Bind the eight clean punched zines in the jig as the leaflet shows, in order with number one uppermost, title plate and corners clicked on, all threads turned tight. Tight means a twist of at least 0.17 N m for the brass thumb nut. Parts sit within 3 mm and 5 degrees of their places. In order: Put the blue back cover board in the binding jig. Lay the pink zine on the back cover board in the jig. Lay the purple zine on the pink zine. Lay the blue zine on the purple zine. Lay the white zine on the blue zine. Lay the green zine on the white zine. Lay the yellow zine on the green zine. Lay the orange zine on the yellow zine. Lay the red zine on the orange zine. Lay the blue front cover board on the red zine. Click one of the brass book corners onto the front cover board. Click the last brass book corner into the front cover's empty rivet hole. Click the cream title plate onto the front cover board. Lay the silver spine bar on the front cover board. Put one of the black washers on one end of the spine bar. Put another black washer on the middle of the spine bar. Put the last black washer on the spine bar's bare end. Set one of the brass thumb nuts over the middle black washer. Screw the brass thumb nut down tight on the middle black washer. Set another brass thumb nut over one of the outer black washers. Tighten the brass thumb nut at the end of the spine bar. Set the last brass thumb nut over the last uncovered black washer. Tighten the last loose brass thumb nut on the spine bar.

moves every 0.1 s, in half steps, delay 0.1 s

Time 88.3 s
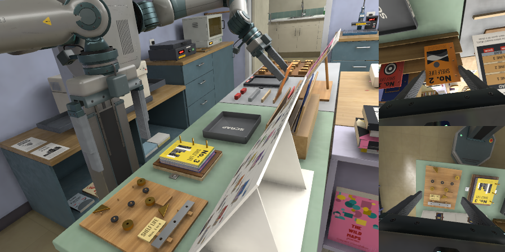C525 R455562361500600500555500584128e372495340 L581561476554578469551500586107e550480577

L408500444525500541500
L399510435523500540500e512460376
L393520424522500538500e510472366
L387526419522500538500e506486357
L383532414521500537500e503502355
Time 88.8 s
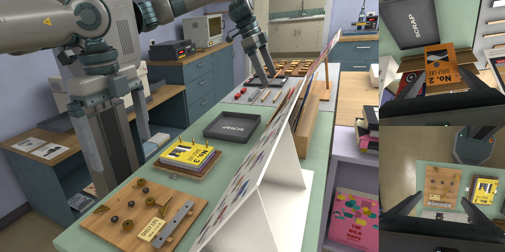C525 R455562361500600500555500584128e372495340 L562564462530594483550499586107e552472553

L381534413521500537500e497512357
L381532413521500537500
L381532413521500537500
L381532413521500537500
L381532413519500536500
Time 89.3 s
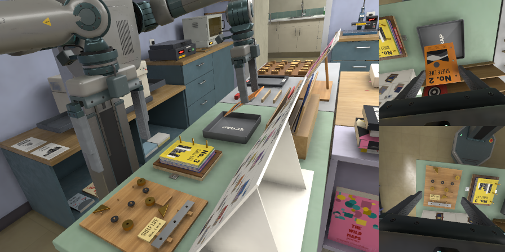C525 R455562361500600500555500584128e372495340 L538571444505600498550499586107e551476525

L381530413519500536500e467550367
L383528414519500536500
L381528413519500536500
L381528413519500536500
L381528413519500536500
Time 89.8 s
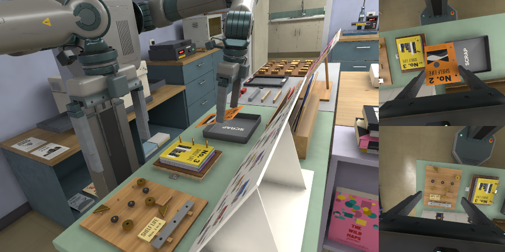C525 R455562361500600500555500584128e372495340 L515577426481597512550499586107e543487499

L383526414519500536500
L388526417518500533500
L404522430516500529500
L423522445512500523500
L451522468
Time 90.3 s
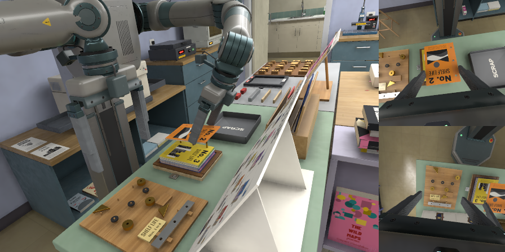C525 R455562360500600500555500584128e373495340 L495582410460588525551499586107e528502477

L474524485
L490516497501500503500
hold
hold
hold
